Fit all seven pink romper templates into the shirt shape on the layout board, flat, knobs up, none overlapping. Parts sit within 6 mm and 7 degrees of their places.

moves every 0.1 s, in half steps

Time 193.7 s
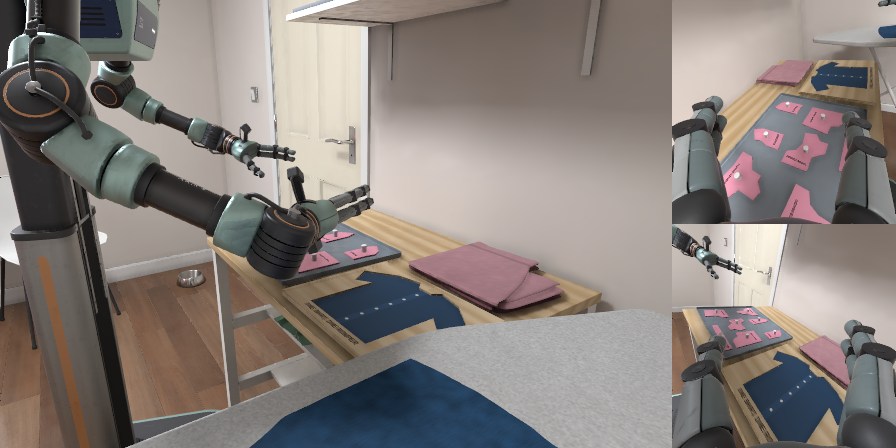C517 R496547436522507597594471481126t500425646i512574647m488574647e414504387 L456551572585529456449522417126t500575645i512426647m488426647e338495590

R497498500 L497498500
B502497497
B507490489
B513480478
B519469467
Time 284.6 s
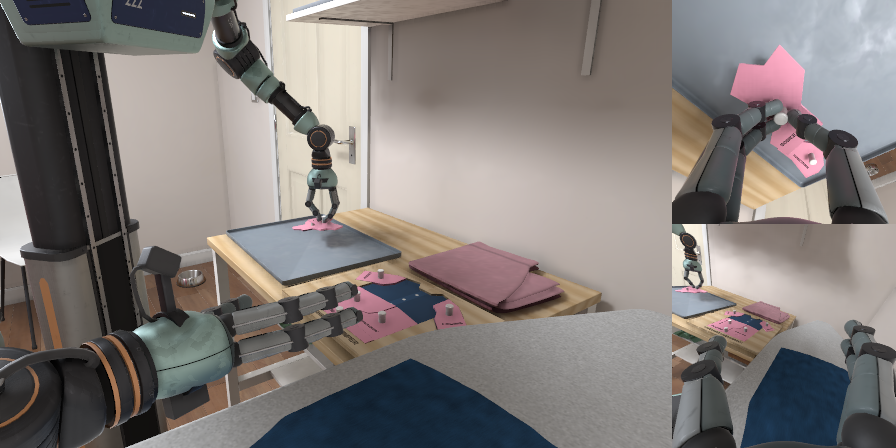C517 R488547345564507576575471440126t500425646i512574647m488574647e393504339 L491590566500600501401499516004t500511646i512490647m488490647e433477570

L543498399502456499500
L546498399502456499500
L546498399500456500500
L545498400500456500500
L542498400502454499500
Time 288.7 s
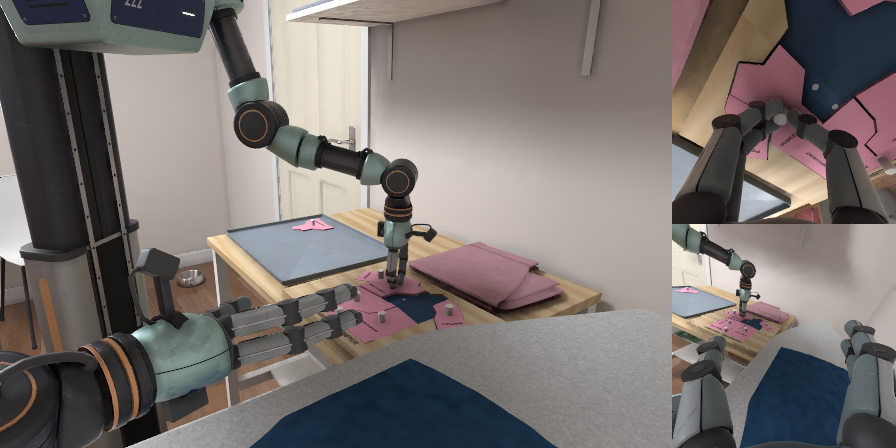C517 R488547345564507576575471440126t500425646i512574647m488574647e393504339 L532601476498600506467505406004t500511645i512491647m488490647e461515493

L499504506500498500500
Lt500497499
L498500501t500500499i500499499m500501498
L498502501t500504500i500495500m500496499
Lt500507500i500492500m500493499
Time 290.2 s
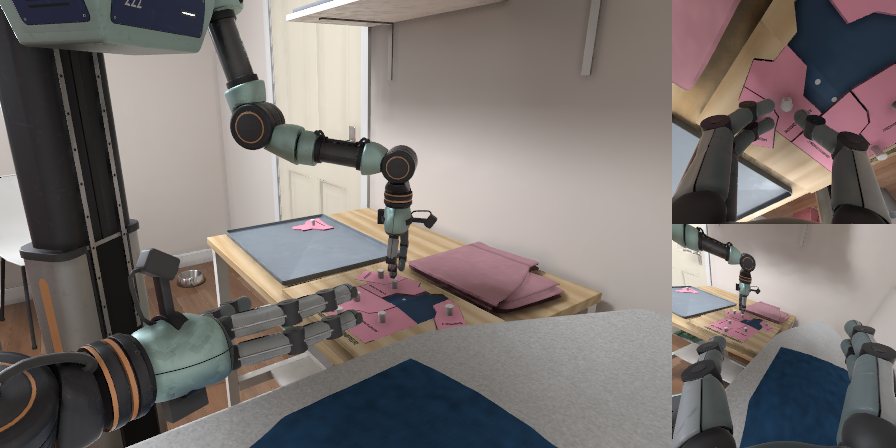C517 R488547344564507576575471440126t500425646i512574647m488574647e393504339 L533593479499600505469505405020t500519645i512482646m488482646e458516495

L513460556498490491500
L517470578499488488500
L516484593498486484500
L515492602500484480500
L510498598500482477500
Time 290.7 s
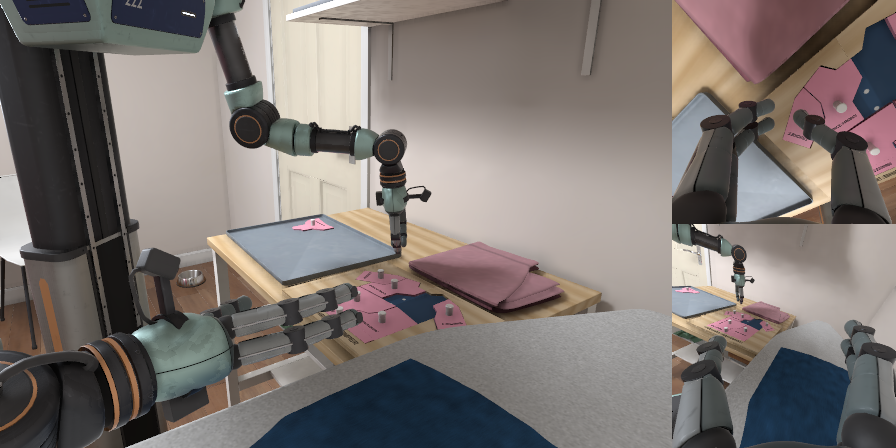C517 R488547345564507576575471440126t500425646i512574647m488574647e393504339 L537587501513599505483507402020t500519645i512482646m488482646e453517512

L507498598502482476500
L502500594503482478500
L497500595503482478500
L494498590504484482500
L490498593505482486500
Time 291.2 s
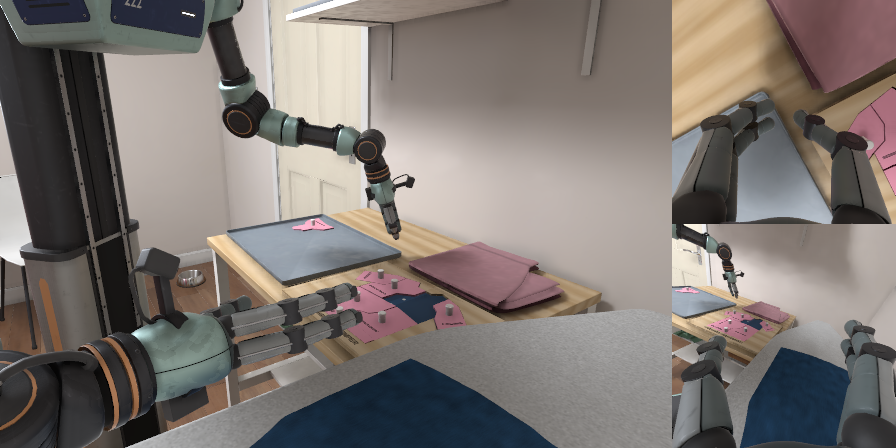C517 R488547345564507576575471440126t500425646i512574647m488574647e393504339 L538587526530595511500512401020t500519645i512482646m488482646e445512532

L487500588504482492500
L481500587504482495500
L478498583503482498500
L473498583502482499500
L469498581502482499500
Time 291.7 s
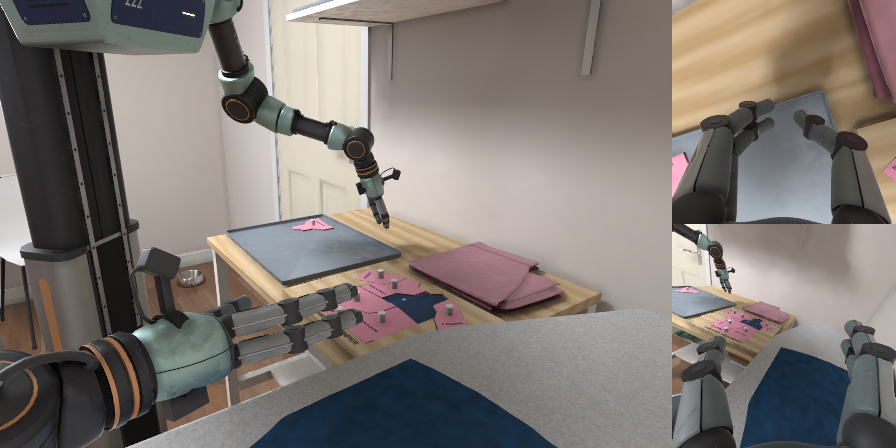C517 R488547345564507576575471440126t500425646i512574647m488574647e393504339 L532587549530593519518514403020t500519645i512482646m488482646e442504547

L464500581502482499500
L460500579500482500500
L457498576500482503500
L453498574500482503500
L449498572498482504500
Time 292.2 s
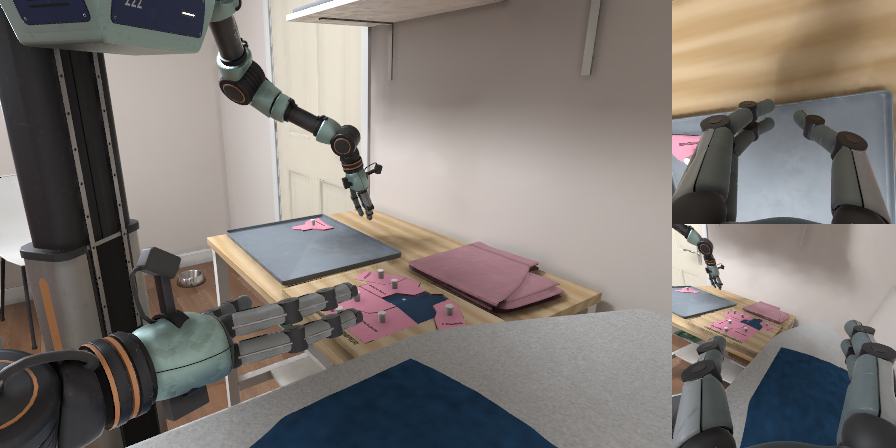C517 R488547345564507576575471440126t500425646i512574647m488574647e393504339 L521588570526594523534514407020t500519645i512482646m488482646e438493560

L445498570493482508500
L441498571489482511500
L437498569485482514500
L433498567484482515500
L427498563484484515500
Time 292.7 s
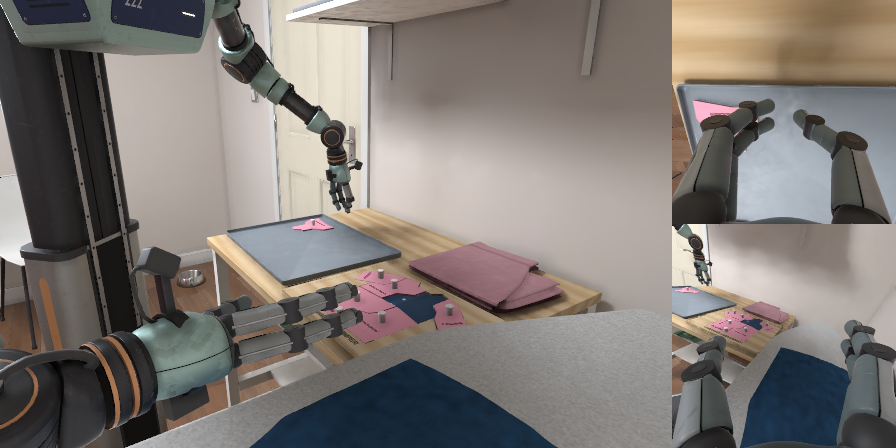C517 R488547345564507576575471440126t500425646i512574647m488574647e393504339 L504588588511598515548508412020t500519645i512482646m488482646e438479570

L423498564481484515500
L419498562481482512500
L421502555484482509500
L428514545488486507500
L441522535491488504500
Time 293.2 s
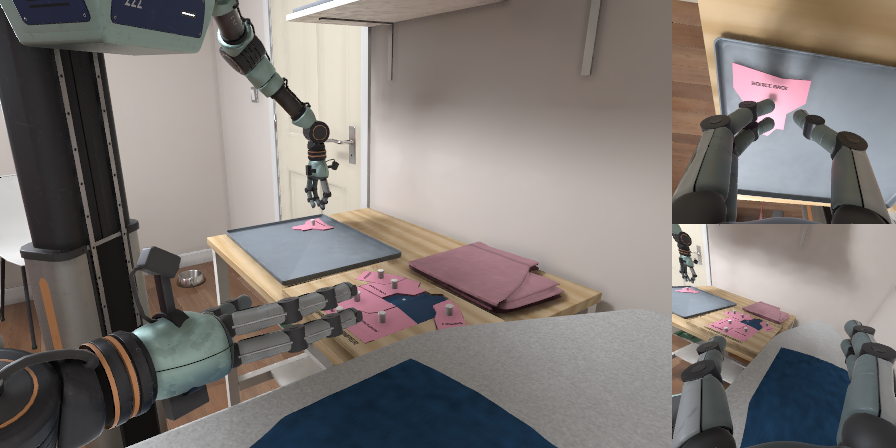C517 R488547345564507576575471440126t500425646i512574647m488574647e393504339 L484590603501600502559501420020t500519645i512482646m488482646e438473573

L463520521494492502500
L482514509
hold
hold
L499498498
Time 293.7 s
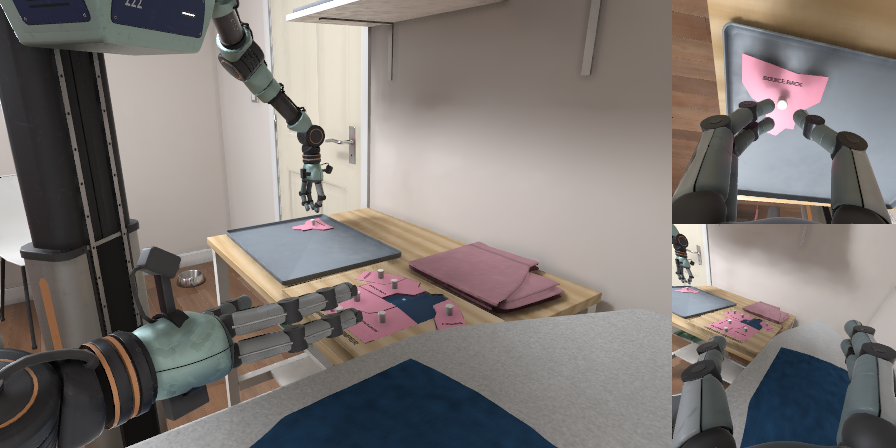C517 R488547345564507576575471440126t500425646i512574647m488574647e393504339 L481592605500600500561500421020t500519645i512482646m488482646e437477570

hold
hold
hold
L499498498
L498498497
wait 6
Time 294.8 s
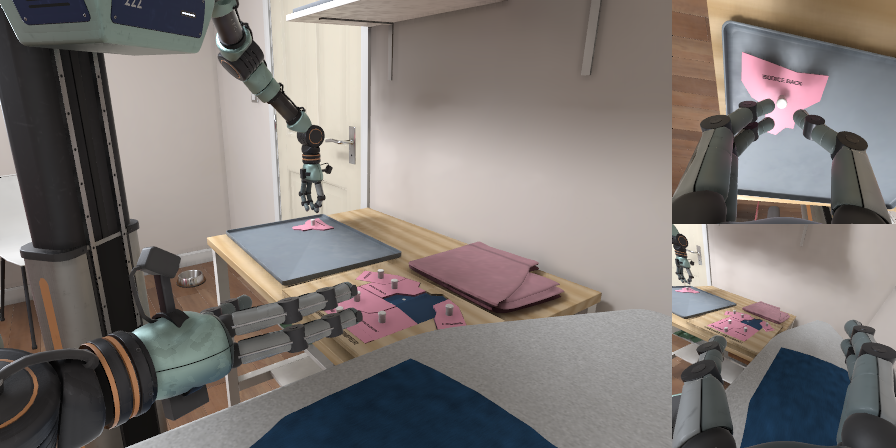C517 R488547345564507576575471440126t500425646i512574647m488574647e393504339 L481592604500600500561500421020t500519645i512482646m488482646e437477571

L498510501
L498522501
L497534500
L497540500501500502500
L499538498
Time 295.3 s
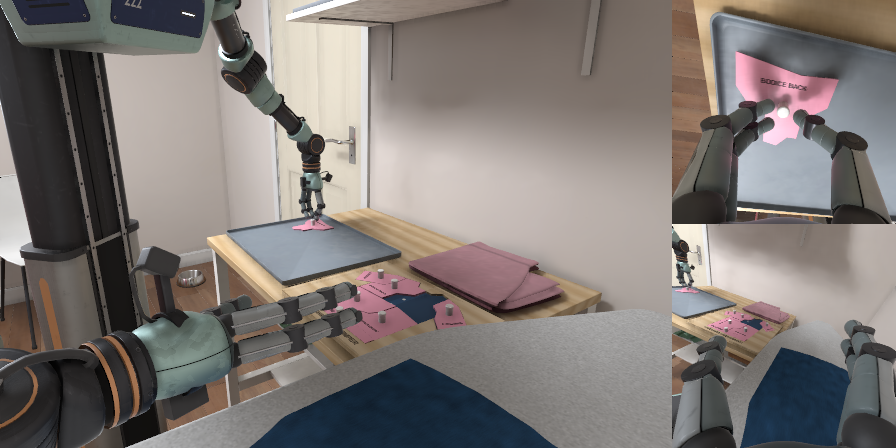C517 R488547345564507576575471440126t500425646i512574647m488574647e393504339 L480600605500600500561500421020t500519645i512482646m488482646e439486565

L499526498
L499512498
L497504500
hold
Lt500497500i500503500m500503500
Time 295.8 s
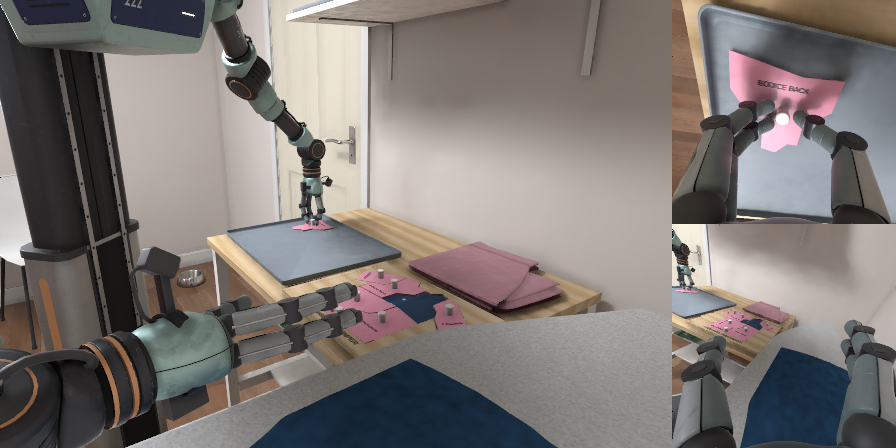C517 R488547345564507576575471440126t500425646i512574647m488574647e393504339 L480603605500600500561500421020t500519645i512482646m488482646e442490562

Lt500496500i500504500m500504500
Lt500496500m500504500
Lt500496500i500504500m500504500
Lt500496500i500504500m500504500
Lt500496500i500504500m500504500
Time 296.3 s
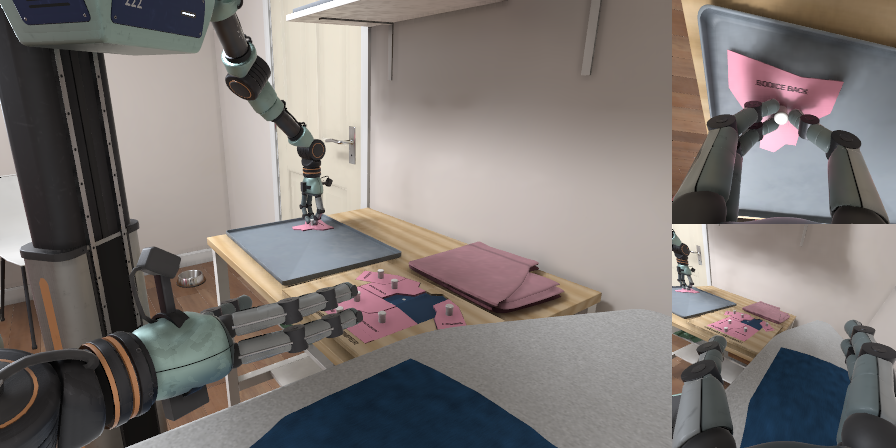C517 R488547345564507576575471440126t500425646i512574647m488574647e393504339 L480603605500600500561500421008t500513645i512488646m488488646e442490562

Lt500496500i500504500m500504500
Lt500501500i500501500m500499500
Lt500497499i500502499m500502499
hold
Lm500503499
L500490500
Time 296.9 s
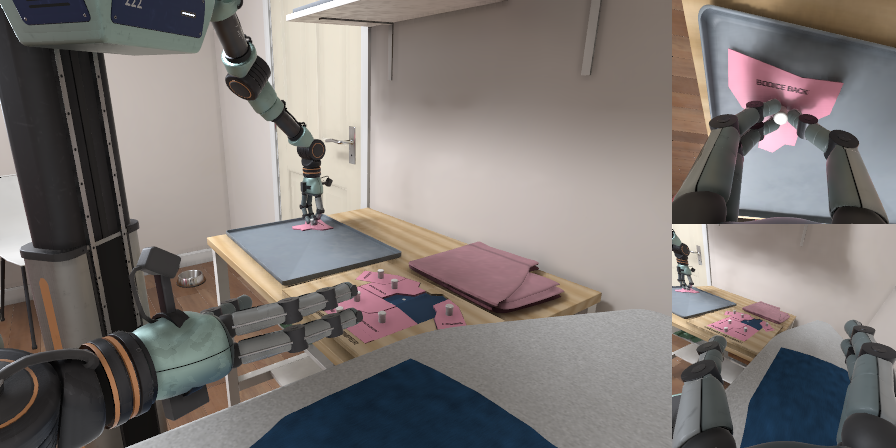C517 R488547345564507576575471440126t500425646i512574647m488574647e393504339 L480603605500600500561500421006t500512645i512489646m488488646e442490562

L500482500
L498466501
L497452500
L497448500
L498456497
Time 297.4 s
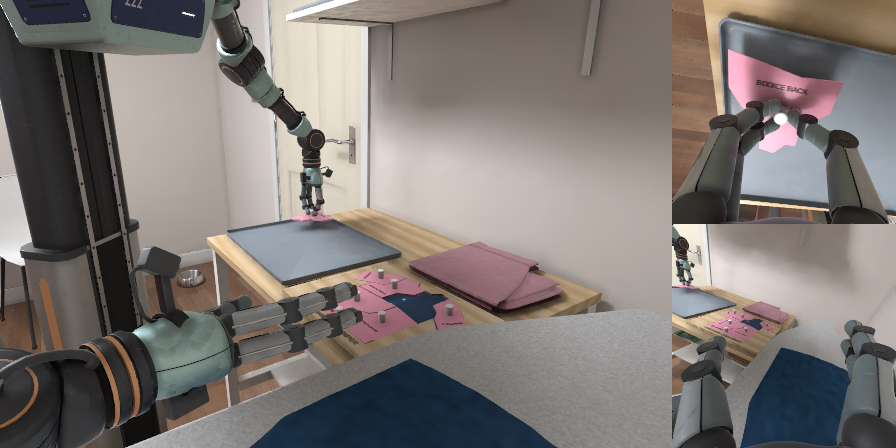C517 R488547345564507576575471440126t500425646i512574647m488574647e393504339 L480594605500600501561501421006t500512645i512489646m488489646e437479569

L499474498
L499490498
hold
hold
L502494496499502498500
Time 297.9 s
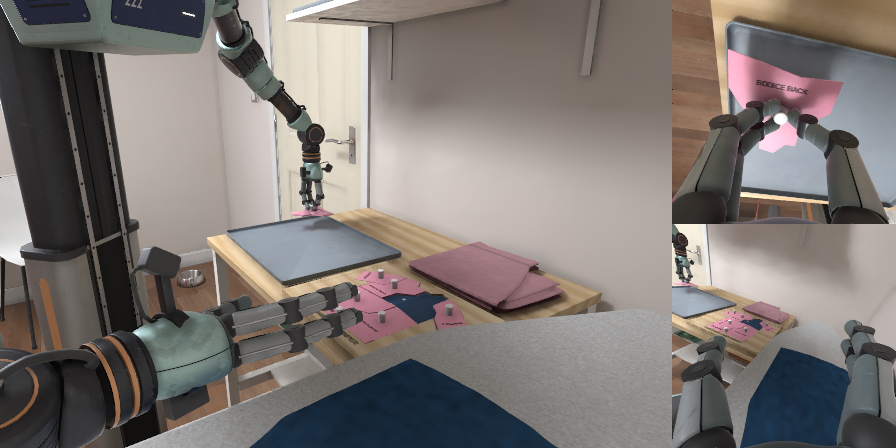C517 R488547345564507576575471440126t500425646i512574647m488574647e393504339 L480591605500600500561501421006t500512645i512489646m488489646e436475571

L506488488499508498500
L518486474500518500500
L530486457500530500500
L546490435500544500500
L555494420500552500500
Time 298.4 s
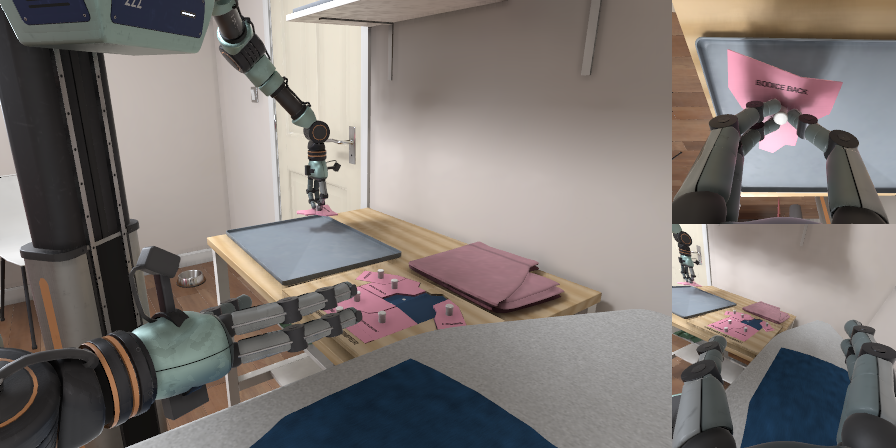C517 R488547345564507576575471440126t500425646i512574647m488574647e393504339 L487589596500600500542500409006t500512645i512489646m488489646e438472573

L558498411500558500500
L558498408500560500500
L557498406498560501500
L554498409498560501500
L552498407499562498500
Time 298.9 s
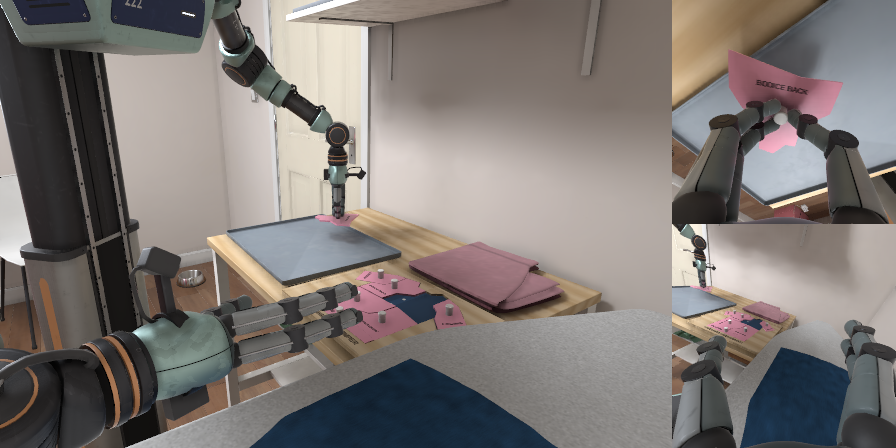C517 R488547345564507576575471440126t500425646i512574647m488574647e393504339 L503589571499600500489500401006t500512645i512489646m488489646e439483567

L551498408499560498500
L548498405499560498500
L547498404499560498500
L543498404500560500500
L543498402500560500500
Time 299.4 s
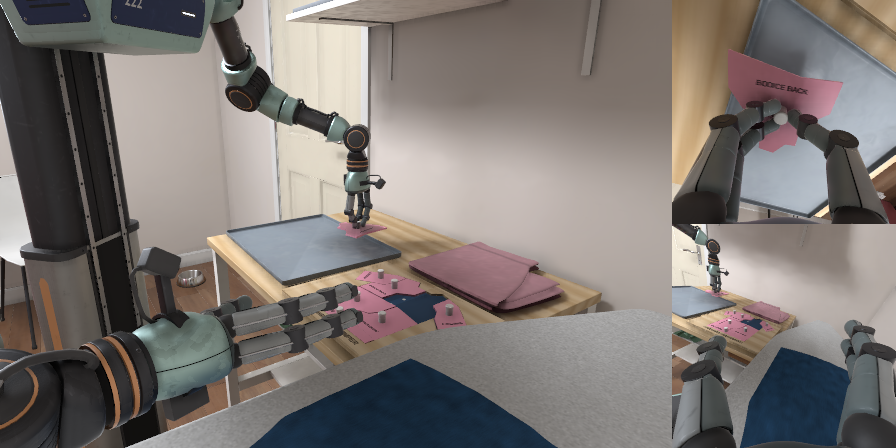C517 R488547345564507576575471440126t500425646i512574647m488574647e393504339 L516589546500600499438499422006t500512645i512489646m488489646e443499553

L541498403500560500500
L540498404500560500500
L537498401499560498500
L535498400499560498500
L531498403499560498500
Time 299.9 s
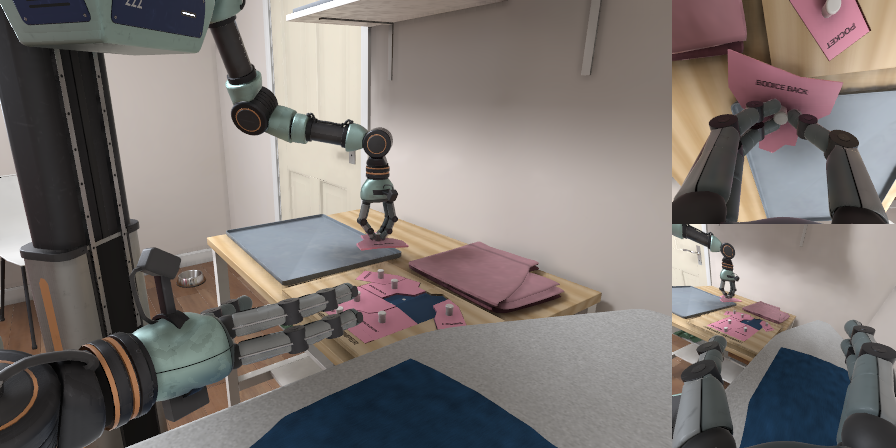C517 R488547345564507576575471440126t500425646i512574647m488574647e393504339 L527589520500600499406499467006t500512645i512489646m488489646e451511532

L532498400499560498500
L531498399500560500500
L531498399500560500500
L528498395499562498500
L525498398499562498500
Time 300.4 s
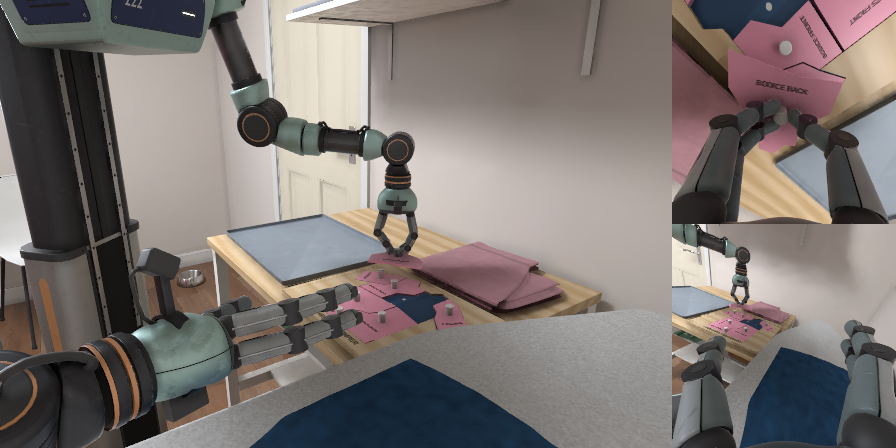C517 R488547345564507576575471440126t500425646i512574647m488574647e393504339 L535589492500600499403500523006t500512645i512489646m488489646e459516508

L522498397499560498500
L521498396499560498500
L517500404500556500500
L514504416500548500500
L510516437499536498500
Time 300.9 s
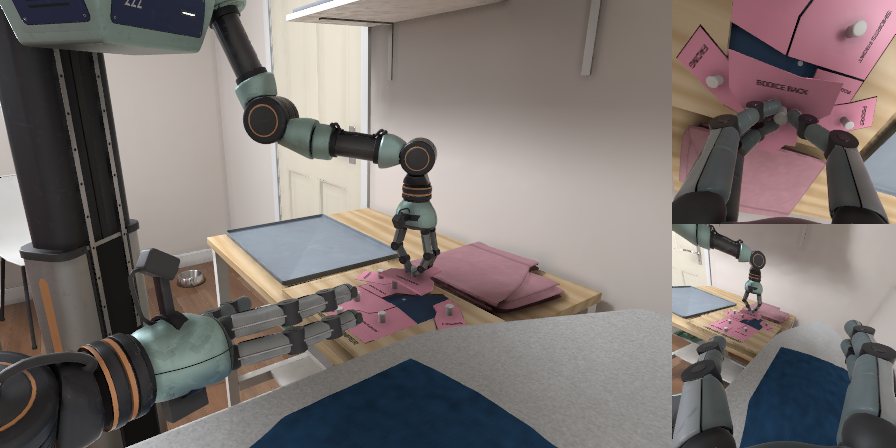C517 R488547344564507576575471440126t500425646i512574647m488574647e393504339 L541589465499600499427500568006t500512645i512489646m488489646e467512488

L506528462499524498500
L502536483499512498500
L499536496
L497526502
L500514503
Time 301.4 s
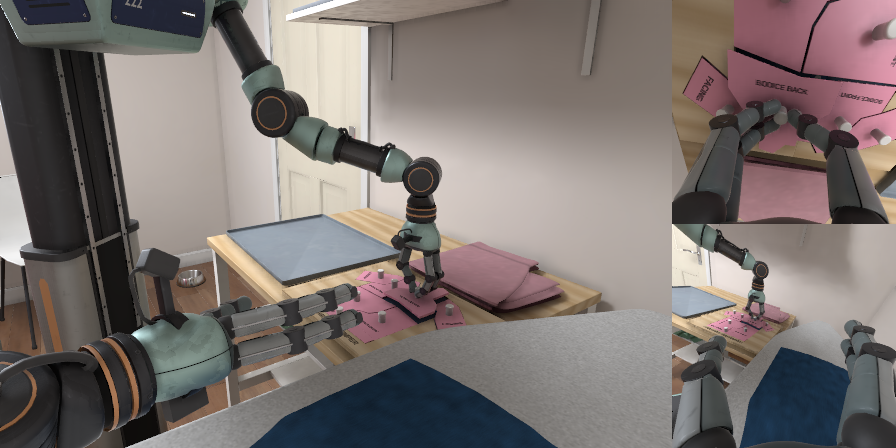C517 R488547345564507576575471440126t500425646i512574647m488574647e392504339 L542598460500600499435501576006t500512645i512489646m488489646e472509484

L500504503
L497498502500500500500
L497498502
hold
hold
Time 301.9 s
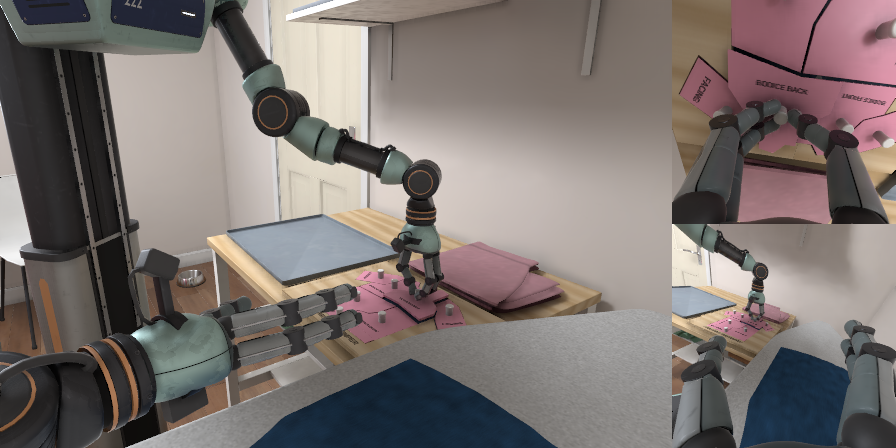C517 R488547344564507576575471440126t500425646i512574647m488574647e392504339 L542599460500600499435501576006t500512645i512489646m488489646e472509484

hold
hold
L500496503
L499496506
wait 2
L498498501
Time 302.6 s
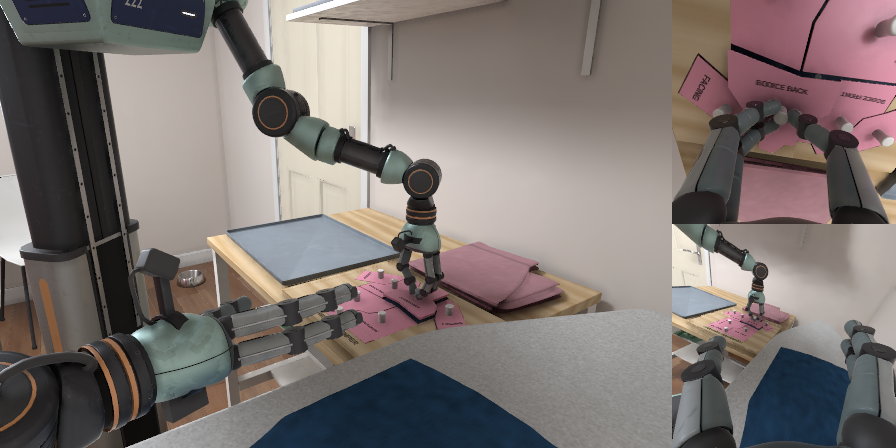C517 R488547345564507576575471440126t500425646i512574647m488574647e392504339 L542599460500600499435501576006t500512645i512489646m488489646e472509484

hold
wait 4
L498500501
L496502501
hold
L497502502
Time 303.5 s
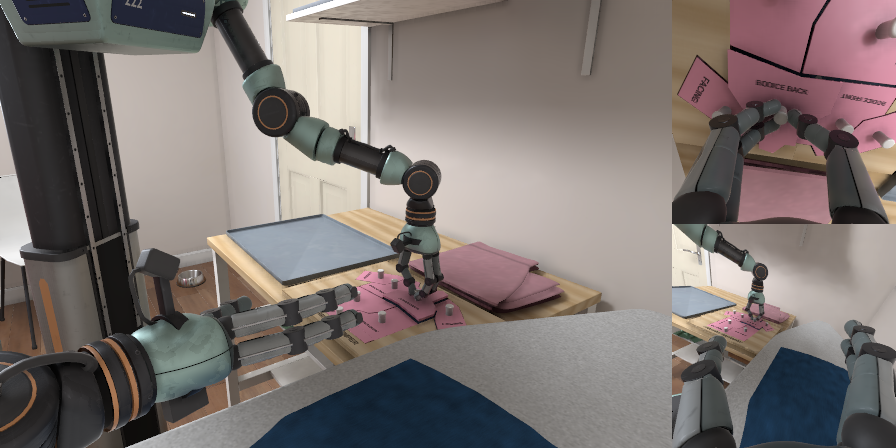C517 R488547345564507576575471440126t500425646i512574647m488574647e392504339 L542599460500600499435501576006t500512645i512489646m488489646e472509484

L498504501
L498506501
L498506501
L500504503
L500504503
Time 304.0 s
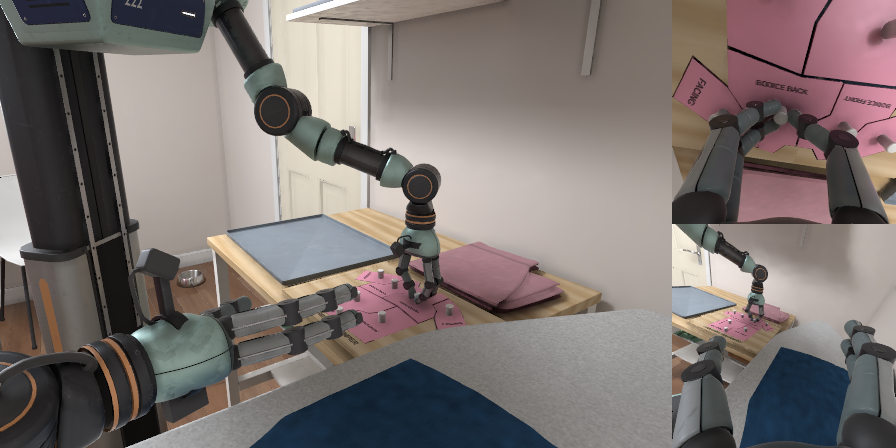C517 R488547345564507576575471440126t500425646i512574647m488574647e392504339 L542601460499600499435501576006t500512645i512489646m488489646e473509484

Lm500501500
L498500501t500499500i500501500
L497500502t500501500i500499500m500499500
Lt500503500i500497500m500498500
Lt500504500i500496500m500496500
Lt500505500i500495500m500495500
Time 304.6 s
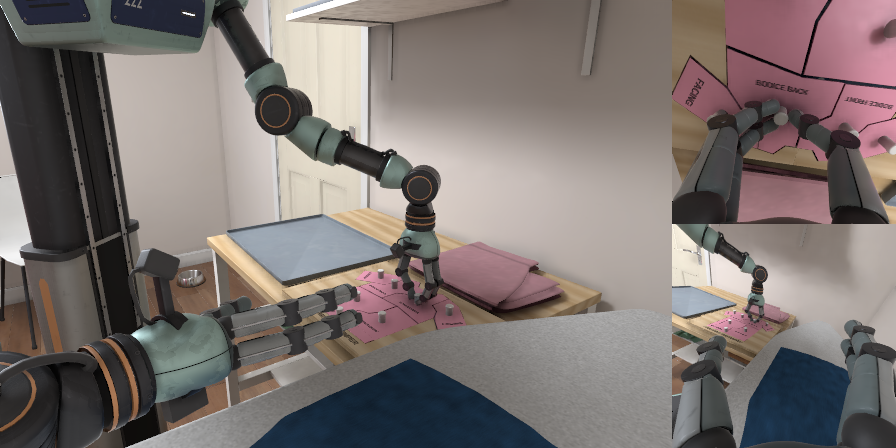C517 R488547345564507576575471440126t500425646i512574647m488574647e392504339 L542602460500600499435501576010t500514646i512487646m488487647e474508484

Lt500505500
Li500497500m500497500
hold
L498494501
L498484501t500504500i500496500m500496500
